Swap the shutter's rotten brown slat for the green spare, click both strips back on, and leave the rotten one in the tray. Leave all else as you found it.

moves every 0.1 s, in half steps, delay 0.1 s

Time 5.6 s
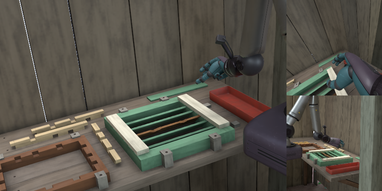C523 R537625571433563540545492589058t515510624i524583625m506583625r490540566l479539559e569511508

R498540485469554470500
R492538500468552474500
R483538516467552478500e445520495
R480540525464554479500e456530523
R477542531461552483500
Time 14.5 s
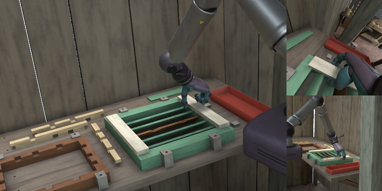C523 R529653583489598519592503539046t515517624i524577625m506577625r490540567l478539560e550531524

Rt500504500i500495500m500496500
Ri500495500m500496500
Rt500499500i500495500m500496500
Rt500501500i500499500m500501500
Rt501519496i499491498m500493498r500500498l501501499
R501500498t503537487i498483495m500485494r500500497l501501497
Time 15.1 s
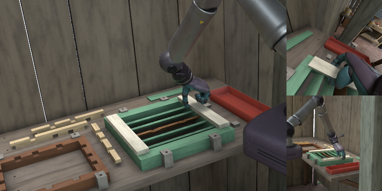C523 R530653583489598519592503539037t515520624i524571626m506572625r490540566l478539559e550531524

Rt505547479i497476492m499478491r500500497
Rt505545480r500500497l501500497
R502496501t505545479i497474491m499477491r500500497
R502492499r500500497l500500498
R502486499t506545479r500500497l500500498
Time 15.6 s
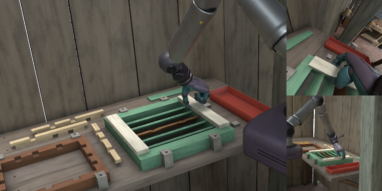C523 R529652583489598519592502539033t515523624i524571625m506571624r490540562l479540555e550531524

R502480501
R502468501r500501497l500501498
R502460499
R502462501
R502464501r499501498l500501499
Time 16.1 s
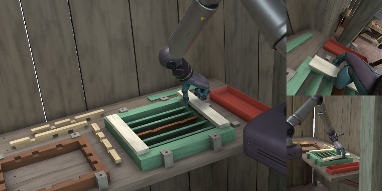C523 R530647582489598519592503539033t515523624i524571625m506571625r491541558l479541552e552528522

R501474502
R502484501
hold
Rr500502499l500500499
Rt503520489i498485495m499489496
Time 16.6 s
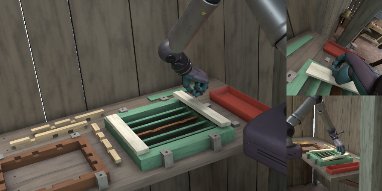C523 R529644583489597519592503539000t517552615i523556621m506553618r490542556l478542551e554526521

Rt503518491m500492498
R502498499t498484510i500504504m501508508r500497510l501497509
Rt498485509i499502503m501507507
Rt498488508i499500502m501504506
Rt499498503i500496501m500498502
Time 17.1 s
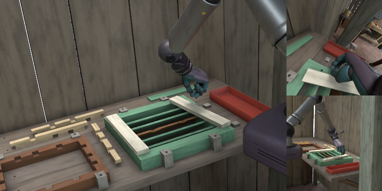C523 R529644583489598519592503539002t515540624i524558625m506556625r490540565l479538559e554526521

Rt500488500i500508500m500509500
R504500495500498500500t500481500i500517500m500518500
R505498489498498499500
R509498478498494499500m500509500
R511496470496492499500
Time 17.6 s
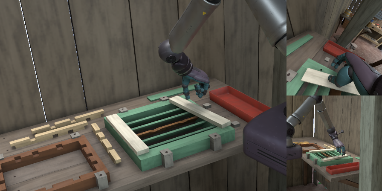C523 R530644581489598518592503540036t515522625i524573626m506572626r490540566l479539560e554526521

R513496462496490499500
R512496460495490496500
R512498458495490496500
R514498460495490496500t500493500i500506500m500507500
R514500460494492498500t500489500i500510500m500511500
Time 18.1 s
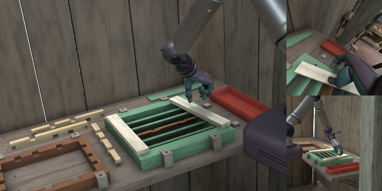C523 R532643574490598515589502546038t515521625i524574626m506573625r490540566l479539560e556523518

R513500462494492498500
R513502464494492498500
R513502464495490496500
R512502466497492497500
R511502468496492499500
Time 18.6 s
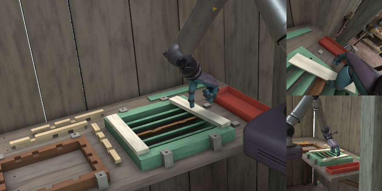C523 R534644566491599511586502551058t515510625i524583626m506584625r490540566l479539560e557520515

R509500476
R507500483498496499500
hold
hold
hold
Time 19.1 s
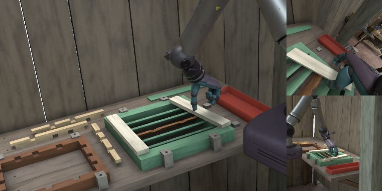C523 R536644562491599509584503554058t515510625i524583626m506584625r490540566l479539560e558518514

R502508499t500502500i500498500m500498500
R501518496t500508499i499497499m500496499l500501499
R501530496498498499500t500503500m500496500l500501500
R501538496t501516498i499492499m500492499r500500499l500501499
R502536499t500499500i500499500m500500501r500500501l500500501
R502528499m500501500
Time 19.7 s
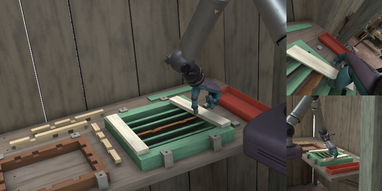C523 R535649562491599508584503555041t516521624i523577625m506577625r490540565l478540559e555522516

R502516499t499492501r500500501
Rt500496500m500501500
hold
hold
Rt500506500i500495500
Rt500506500
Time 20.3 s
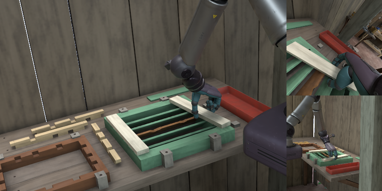C523 R536652562492599508584502555051t515514624i523579625m506580625r490540566l478539560e554523517

hold
Rt500504500i500496500
Rt500504500i500496500
Ri500496500
Rt500506499m500497500r500500499l501500499
Rr500500498l501500498
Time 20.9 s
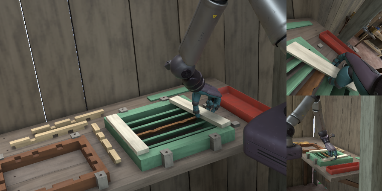C523 R536652562492599508584502555041t515521624i523573625m506580625r490540566l478539560e554523517

Rt500508498i500496499m500494499
R502496499t500508499i500495499r500501498l500500498
R502492499t500509499i500494499m500493499r500501498
R501486498t501510499i499493499m500492499r500501498l500500498
R501482498t501511498i499492499
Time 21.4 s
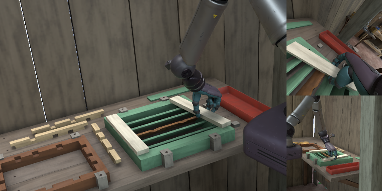C523 R535651562491599508584503555037t515523624i524573625m507575625r490541563l479539557e554523517

R502480501t501513497i499489498m500495499r500500499
R504476501t501515497i499488498r500500499
R502468501t501516496m499495499l500501499
R502464499t502517496i498488498m499494499
R502468499t503519495i498487497r500500499
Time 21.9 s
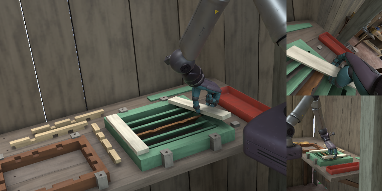C523 R535647562492599508584503555035t514523624i524573626m506574625r490541562l478540556e556520515

R502476499
Rt503521494i499486496m500493498
R502492501
Rt503523494i499485497m500492498r500501499l501500499
Rt503524493i498484496
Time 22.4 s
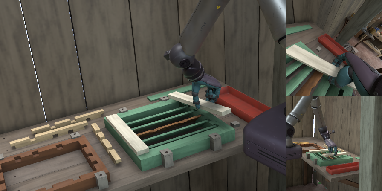C523 R535643562492599508584503555035t515523624i524573625m506573625r490541561l478540555e559518513

hold
Rt503526492i498483496m500491497r500500499
Rt503527491m500490497
R502498501t504528491i498482495
R495498509502492501500t504529491i498481495m499489497l500500499
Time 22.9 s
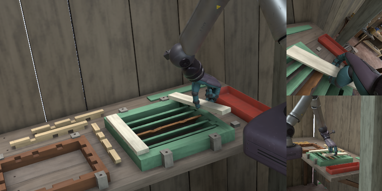C523 R535643562492599508584503555034t515524624i524573626m507573624r490541560l479540554e559518513

R486496519502482501500t504530490
R468494539502462501500
R454492557503446503500t504532488i498480494m500488496r500501499e498504506
R441494573503432503500
R437496580505426504500t504534488i498478494m500487496l500501499
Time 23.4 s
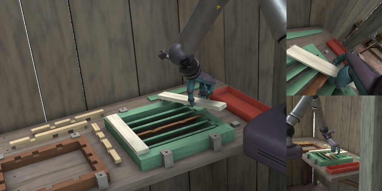C523 R530643569489599507570502572034t515524624i524572626m506573624r490542559l479540553e559518514

R435496581505422504500t504535487m499486496r499500499
R434498583505422504500t505536486i497477493
R434496583503422505500t505537485m499485495
R434498583503422505500
R434500583503422505500t506539484i497476492m500484495r500500499
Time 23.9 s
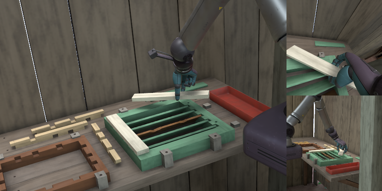C523 R514642587484599501517502599034t515524624i524572626m506573624r489542558l478541553e562522522

R433504580503422505500
R438514578502428507500t506540483i497475492m499483494r500501499l500500499
R444522571502436507500t506541482i497474492
R461530555502452507500t506542481i497474491m499482494
R475530535501468504500t506543480i498473491r500500499
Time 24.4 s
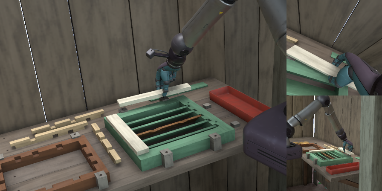C523 R502645601483598494471501596034t515524624i523572626m506573624r490543557l478541552e569532535

R490526512
R499518498t506544479i497472490m499481493
R503512490t506545478
R505506489
hold
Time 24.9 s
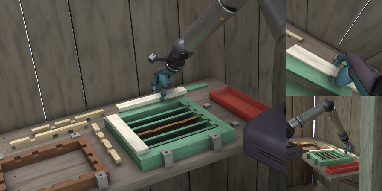C523 R500650603483598492461501592033t515524624i522573626m505573625r490543557l478541551e574540542

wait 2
Rt504535486i499478493m500485495
Rt501513497i500492499m500495499
Rt500499500i500501500m500501500
Rt500497500i499503500m500503500
Rt500496500i499505500m500505500
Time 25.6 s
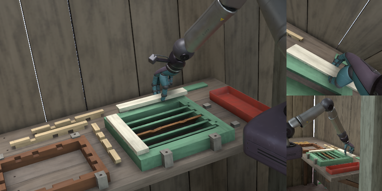C523 R500651602483598492461500592037t515522624i522574626m505574625r490543557l478541551e573539542

Rt500491499i500507499m500509500r500499502l500499502
Rt500493500i501504500m501505501r500498506l501498506
Rt500496500i502500500m501499500
R501498498t500496500i501502500m501501500l501500503
R501490498t500497500r500500502l500500502
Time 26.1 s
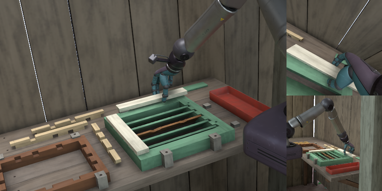C523 R500650602483598492461500592051t515514624i523580626m506580625r490541562l479539557e573539542

R501478498r500500502l500500502
R498458493500504500500r500500502
R494444486500510500500t500499500r500500502
R478448467500526500500l501500501e452450449
R464462450500544500500r500500501e410448428
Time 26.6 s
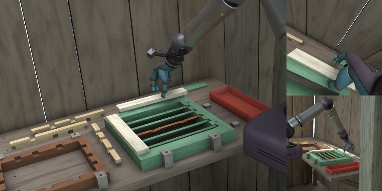C523 R499643601482598493467501594057t515511624i523582625m507583625r490541565l478539559e574535538

R449478433500560500500e383458416
R443490423500570500500e386476421
R440496418499574502500
R441500416499576502500
R439500416499578502500
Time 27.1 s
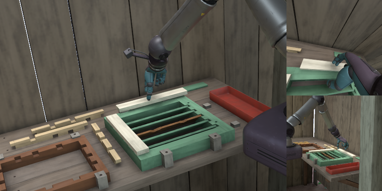C523 R487640586480598502513501599057t515511624i523582625m507583625r490541566l479539560e552529523

R439502416500578500500
R437500415498578499500
R439502416498576499500
R439502416498576501500
R440502418499574502500
